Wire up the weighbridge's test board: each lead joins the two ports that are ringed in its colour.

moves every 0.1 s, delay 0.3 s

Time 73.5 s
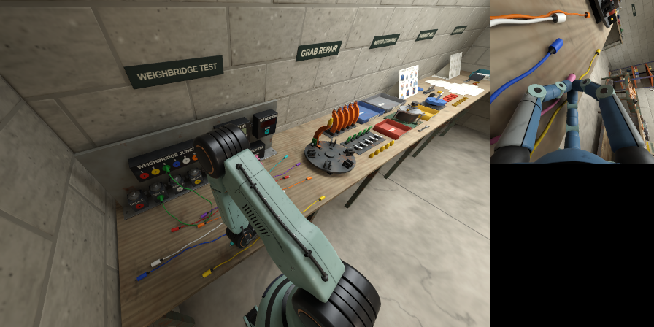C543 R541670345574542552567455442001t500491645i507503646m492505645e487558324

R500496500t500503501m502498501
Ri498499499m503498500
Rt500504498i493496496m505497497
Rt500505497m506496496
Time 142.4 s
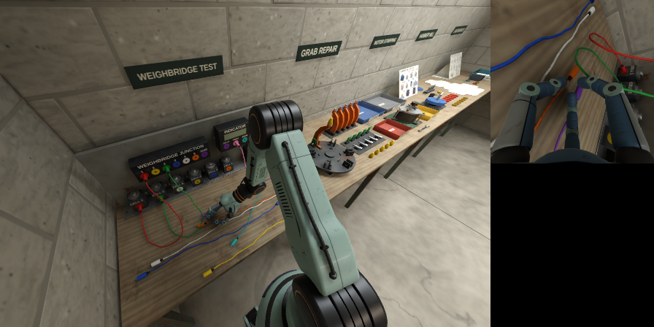C543 R463667340425557468440459569021t500482647i516509646m484509647e517548335

R488504495
R486507494500501500500
R487509495500502500500
R490511497
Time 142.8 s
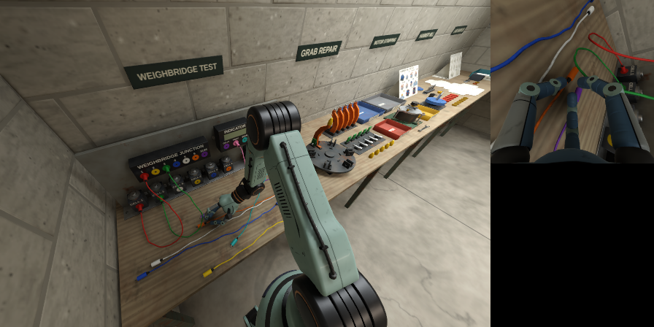C543 R460668338424557469440459569021t500482647i516509646m484509647e514548335

R494511498
R497510499
R499507500
hold
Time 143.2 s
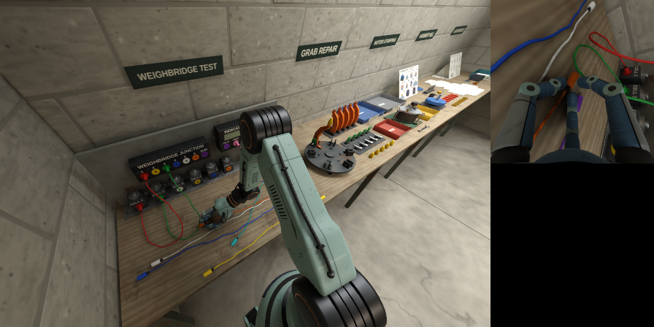C543 R455672337424557470442459570021t500482647i516509646m484509647e511552336

Rt500496502m498498501
Rt500495502m498497501
Rt500494503m497497501
Rt500501502i496498500m502496500
hold
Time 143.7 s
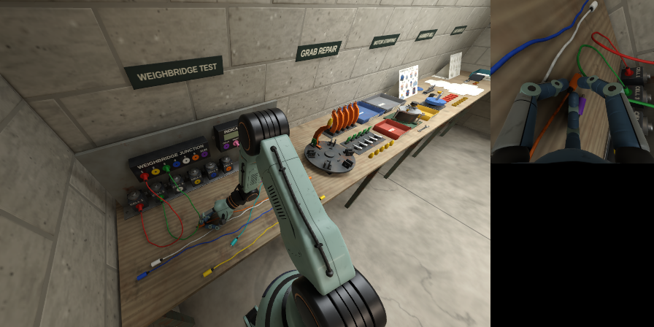C543 R455673337424557470442459570018t500485645i516509646m486511646e510553336

Rt500502501m503496500
Rt500502501i496498500m502496500
Rt500502501i496498500m502496500
Rt500496501i496498500m498499500
Ri498499500m497499500
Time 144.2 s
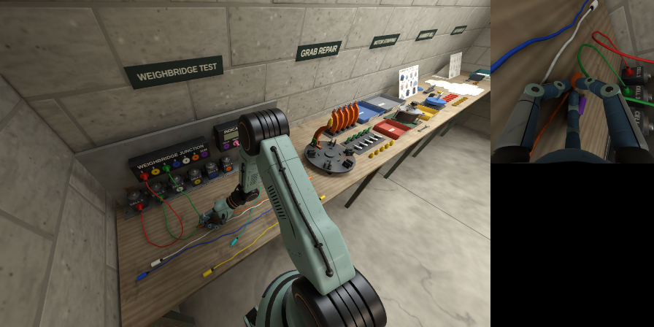C543 R455674337424557470442459570010t500489645i513507646m489509646e510553336

Rt500501500i496498498m503495498
R500502500499500502500
R500502500498500506500
R500502501496500510500i496498498
